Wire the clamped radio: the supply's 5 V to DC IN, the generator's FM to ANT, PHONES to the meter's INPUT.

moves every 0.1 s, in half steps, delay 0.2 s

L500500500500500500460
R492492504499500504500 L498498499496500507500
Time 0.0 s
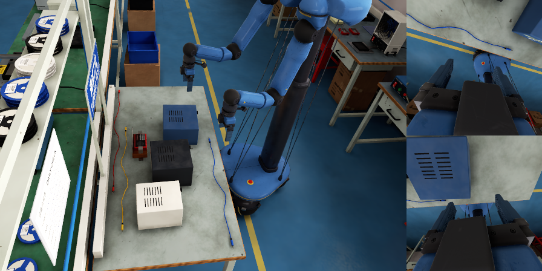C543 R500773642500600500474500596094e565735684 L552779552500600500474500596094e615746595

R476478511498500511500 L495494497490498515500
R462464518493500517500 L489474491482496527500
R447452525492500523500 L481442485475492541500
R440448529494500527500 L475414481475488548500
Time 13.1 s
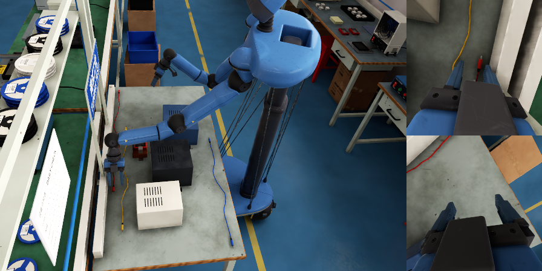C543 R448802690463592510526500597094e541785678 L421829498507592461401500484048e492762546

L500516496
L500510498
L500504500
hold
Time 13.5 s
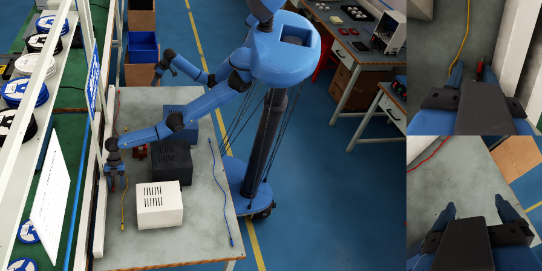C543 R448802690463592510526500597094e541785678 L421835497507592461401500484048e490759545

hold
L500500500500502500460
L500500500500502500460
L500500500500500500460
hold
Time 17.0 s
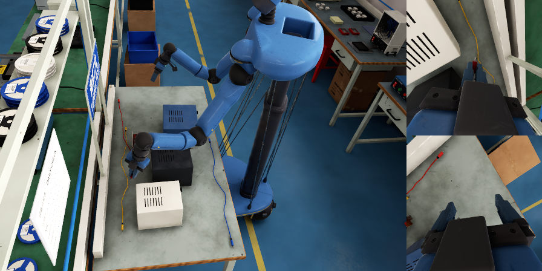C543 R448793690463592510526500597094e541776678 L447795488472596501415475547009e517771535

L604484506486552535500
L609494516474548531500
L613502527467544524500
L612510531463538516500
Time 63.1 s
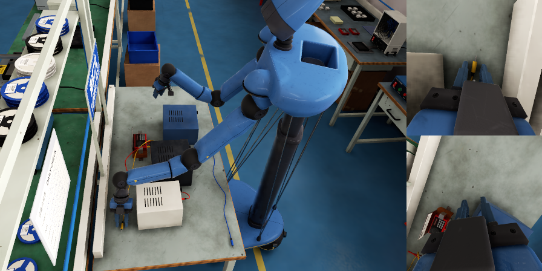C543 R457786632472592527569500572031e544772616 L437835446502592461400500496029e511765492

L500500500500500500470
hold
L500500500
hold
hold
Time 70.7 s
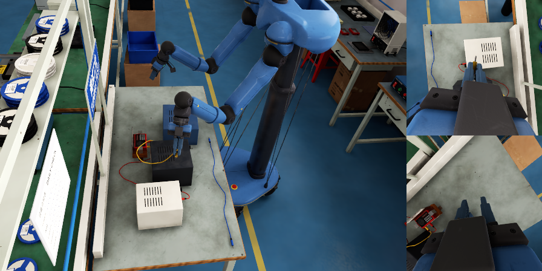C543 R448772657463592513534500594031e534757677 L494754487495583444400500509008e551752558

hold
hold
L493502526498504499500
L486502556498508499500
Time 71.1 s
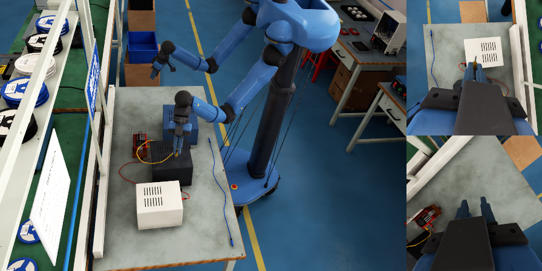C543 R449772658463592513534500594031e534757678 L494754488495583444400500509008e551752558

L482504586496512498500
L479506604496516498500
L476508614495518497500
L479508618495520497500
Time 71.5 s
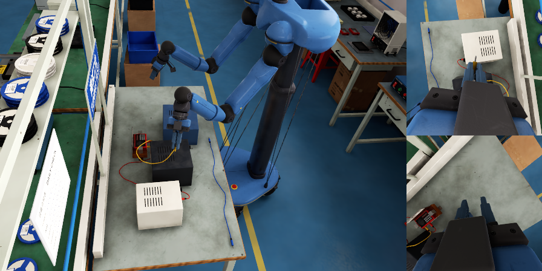C543 R449772657463592513534500594031e534757678 L492754499492582443401501515008e551755564

L482510621496522498500
L485510623496522498500
L492510624496524500500
L496510624496526500500
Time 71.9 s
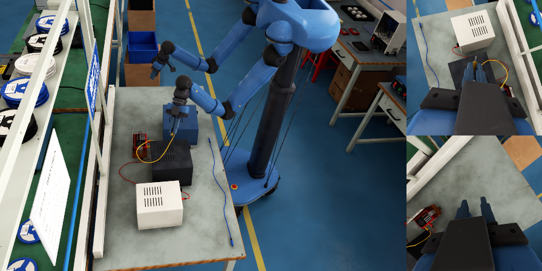C543 R448772657463592513534500594031e534757678 L487756525484579441405503530008e554762578

L504508622496526500500
L513508622495528502500
L526510619496530503500
L538512617498530504500
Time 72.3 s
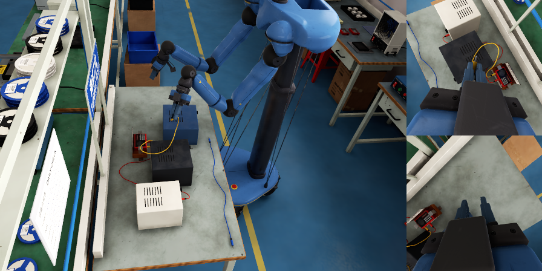C543 R448772657463592513534500594031e534757678 L486758553473577442412505548008e561767591

L553512611499532502500
L565514604499534502500
L573518597500534500500
L578522593501536498500
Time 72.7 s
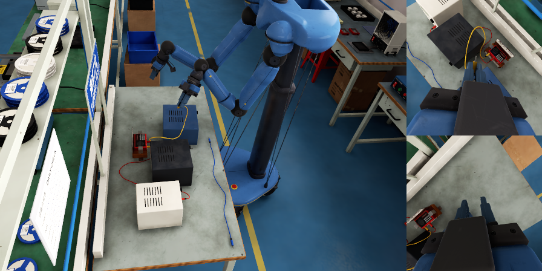C543 R448772657463592513534500594031e534757678 L494761579458575448426505567008e576772599

L583532586502538492500
L587544579502538488500
L584564569504536484500
L575584555504536479500
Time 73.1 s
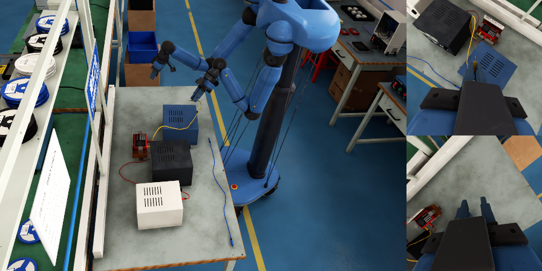C543 R449772657463592513534500594031e534757678 L512766600447575462447506585008e595776597

L557604537507532479500
L541618521509528478500
L528626508511522479500
L516624499511518483500
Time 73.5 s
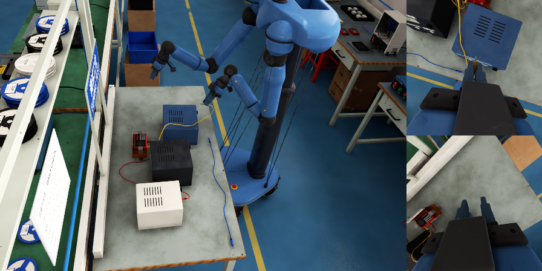C543 R449772657463592513534500594031e534757678 L528784613449583478473509596008e613775585

L505612496511512488500
L497594494512508490500
L489570494508504493500
L485548494506502497500
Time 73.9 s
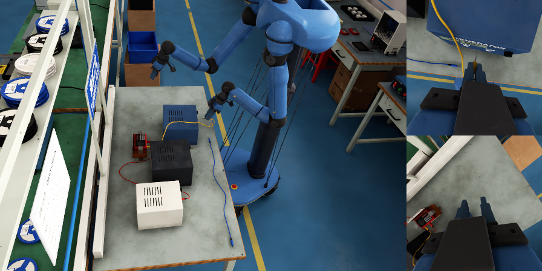C543 R449772657463592513534500594031e534757678 L532810613458591491488504599008e625772581

L486526497
L489510499500500500500
hold
hold
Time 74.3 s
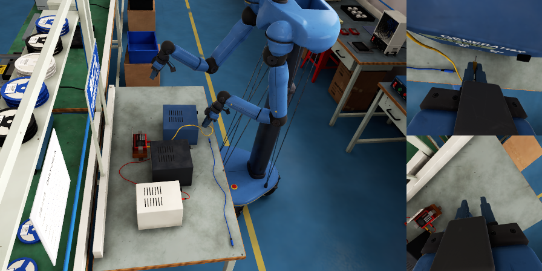C543 R448772657463592513534500594031e534757678 L529822612461592497490500599008e626772584

hold
L498502512
L496506525
L495508531
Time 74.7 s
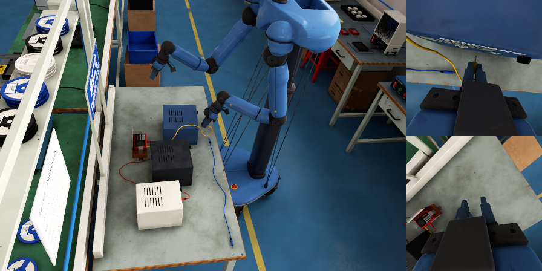C543 R449772657463592513534500594031e534757678 L528822612461592496490500599008e625773584

L495508531
L495506527
L497504523
L498504517
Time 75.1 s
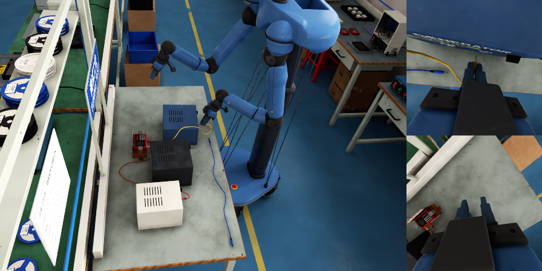C543 R448772657463592513534500594031e534757678 L527824619461592496490500599008e621774583

L497502510
L495500504
L493500501
L491500500
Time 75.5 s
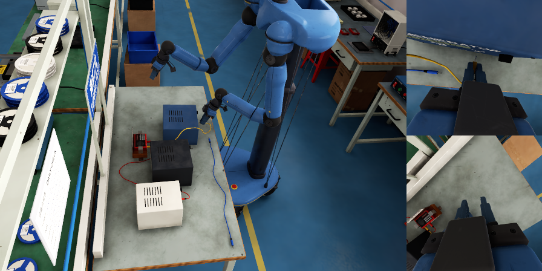C543 R449772657463592513534500594031e534757678 L526825622461592496490500599008e618774584

L491500500
L489498499499500502500
L489498499
L494500499
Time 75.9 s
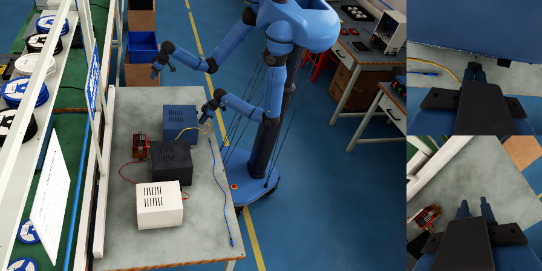C543 R449772657463592513534500594031e534757678 L524825622461592496490500599008e617775585

hold
hold
L492498498
L487498500
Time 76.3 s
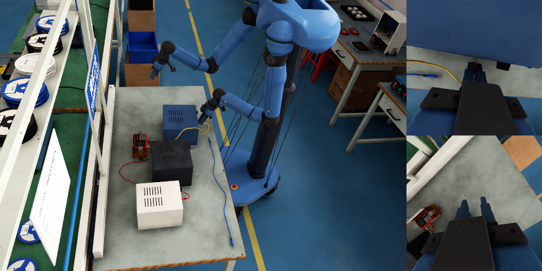C543 R449772657463592513534500594031e534757678 L523825622461592496490500599008e616775585

L483498498
L483498498
L480500499
L476500499
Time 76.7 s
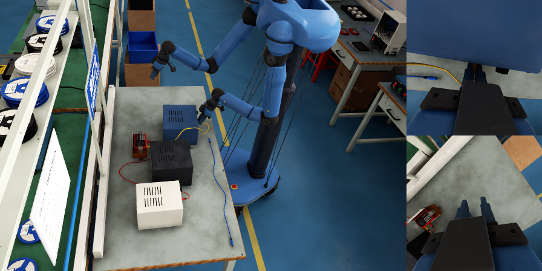C543 R449772657463592513534500594031e534757678 L522825622462592496490500600008e615775587

hold
hold
L496498500
L504498500
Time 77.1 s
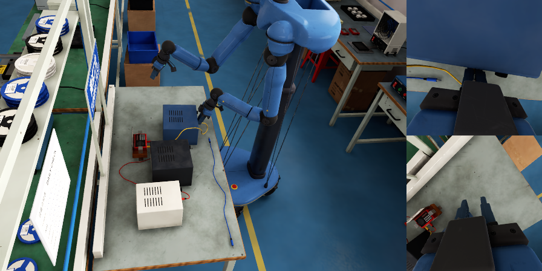C543 R449772657463592513534500594031e534757678 L521825622463593496490500599008e613775588

L506498501
hold
hold
hold
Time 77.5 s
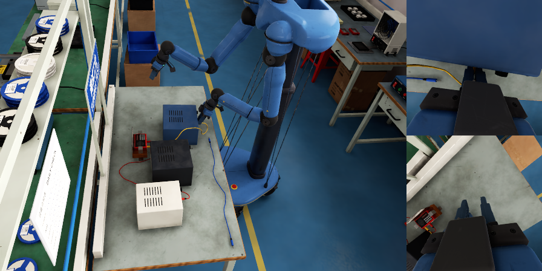C543 R448772657464592513534500594031e534758678 L521825622461592496490500599008e614775586

L504498500501500498522
L504498502
L502498501
hold
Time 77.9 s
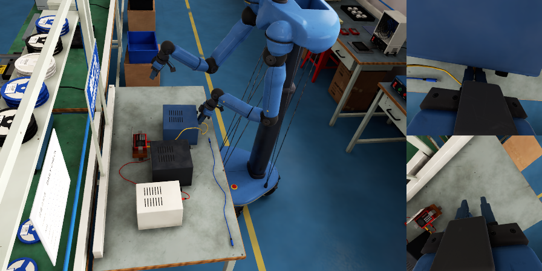C543 R448772657463592513534500594031e534757678 L521825622461592496490500599008e614775587

hold
L498500499
L498500499
L502496501
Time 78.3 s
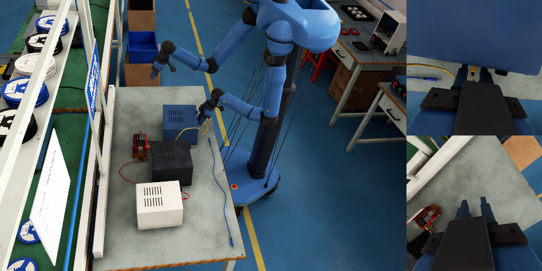C543 R449772657463592513534500594031e534757678 L521825622461592496490500599030e614775587

L508488502
L512480502
L517466502
L524458501
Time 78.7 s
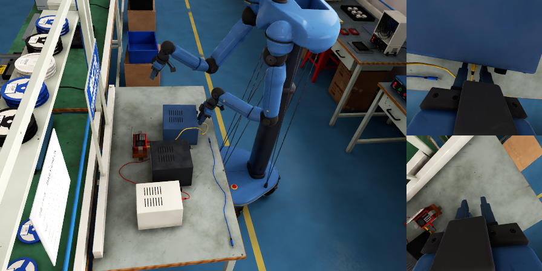C543 R448772657463592513534500594031e534757678 L522823622461592496490500599030e614775587

L522462500
L515472501
L508484502
hold
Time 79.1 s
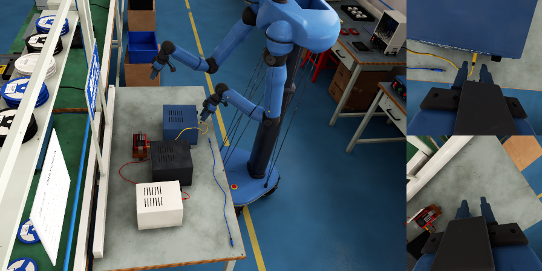C543 R449772657463592513534500594031e534757678 L526815622461592496490500599030e617774585

hold
hold
L507500490495512497500
L515500481489526494500
L517502473487538491500
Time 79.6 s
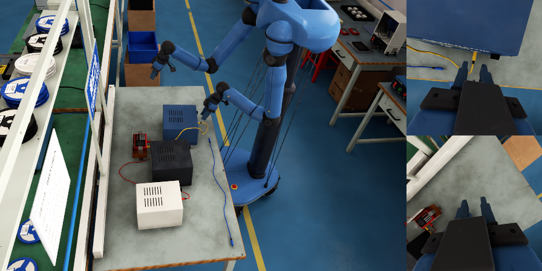C543 R448772657463592513534500594031e534757678 L527814622461592496490500599030e617774584

L518504466484548487500
L518502462482554486500
L519502460482558486500
L520504458483560484500
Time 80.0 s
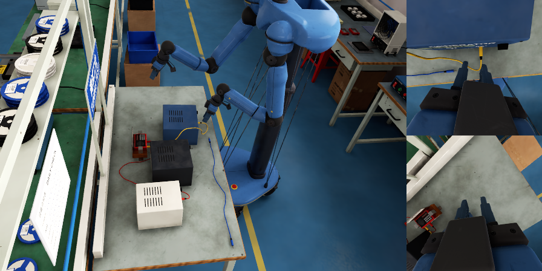C543 R449772657463592513534500594031e534757678 L530814617467594497518509598030e621774584

L517506459485560485500
L517506459488560485500
L518506457490560484500
L515508458494562486500
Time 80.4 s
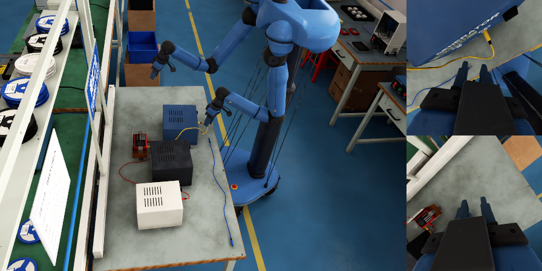C543 R449772657463592513534500594031e534757678 L534815607476597499561516578030e624773587

L515510458497562485500
L513512462500554487500
L511514470506544489500
L507518479514532491500
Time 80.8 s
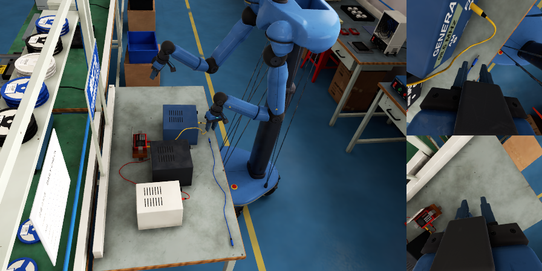C543 R449772657463592513534500594031e534757678 L538817598489599503591509541030e623774593

L503522486514520494500
L500518496508510497500
L498512504
hold
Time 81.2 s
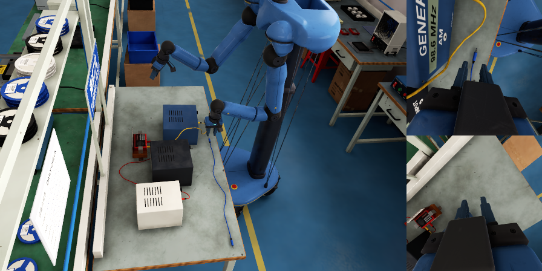C543 R449772657463592513534500594031e534757678 L540821593497599513599501517030e620774596

hold
hold
L501512503
L500524504500502500500
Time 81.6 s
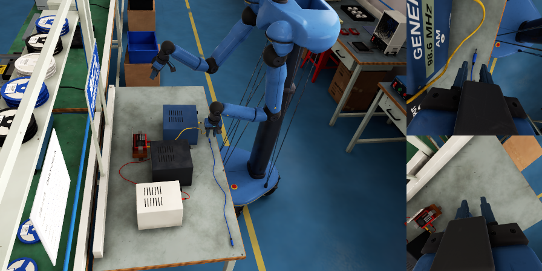C543 R449772657463592513534500594031e534757678 L539823593497599514599500515030e619774596

L499532506
L499536506
L501536503
L502530501
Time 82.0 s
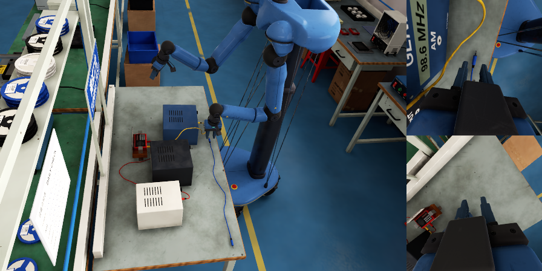C543 R449772657463592513534500594031e534757678 L539828594498599514599500514030e620774596

L501522503
L499516502
L500510500
L500504500
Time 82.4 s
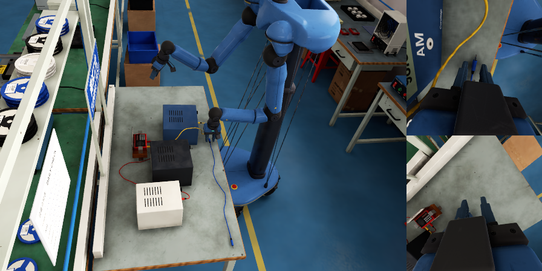C543 R449772657463592513534500594031e534757678 L539834595498599514599500514030e620774596

hold
L500500500
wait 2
L500500500498500499470
hold
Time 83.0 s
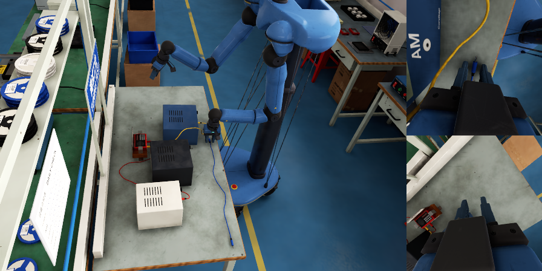C543 R449772657463592513534500594031e534757678 L539836595498599514599500514030e620774596

hold
hold
hold
hold
